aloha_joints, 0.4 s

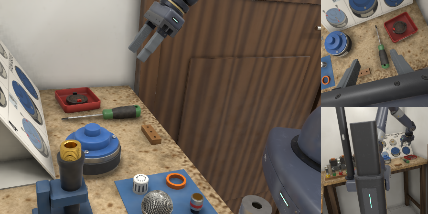R joints 46 31 98 46 48 -99, 457 -245 186, 53 22 -82, 38 -93 0, 66. Torso joints 518. Camera 401 496 392, -1 -91 -42, -99 -3 11
[0.809, 0.534, 1.704, 0.797, 0.835, -1.731, 0.60, 0.518]

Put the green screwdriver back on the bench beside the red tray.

[0.822, 0.503, 1.753, 0.812, 0.835, -1.758, 0.60, 0.518]
